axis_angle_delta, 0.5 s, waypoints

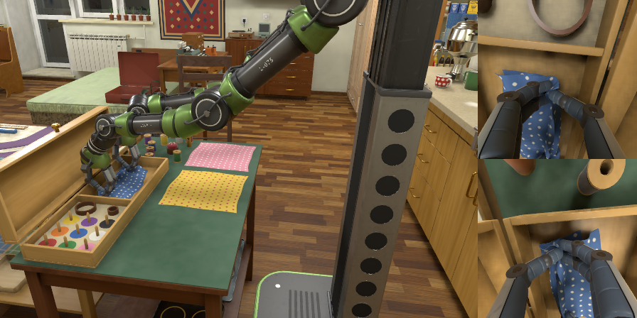R 732 -94 792, 0 0 -100, -100 1 0, 0, tips 0 0 140, 12 11 146, -12 11 145. L 739 90 791, 0 0 -100, 100 -1 0, 0, tips 0 -4 140, 12 -16 146, -12 -16 146. Base. Camera 177 1028 1371, 11 -90 -42, -99 -13 1

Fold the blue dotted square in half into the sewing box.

right rotation: 0.33 -0.94 -0.12 0.1; gripper: 2.1; thumb: 0.0 -2.1 0.6; index: 0.0 0.6 0.1; middle: 0.0 0.7 0.2
left position: 0.0 -0.1 0.0; rotation: -0.05 -0.66 0.75 0.7; gripper: 1.8; thumb: 0.0 2.6 0.6; index: 0.0 0.1 0.1; middle: 0.0 0.0 0.1
base: 0.0 0.0 0.0
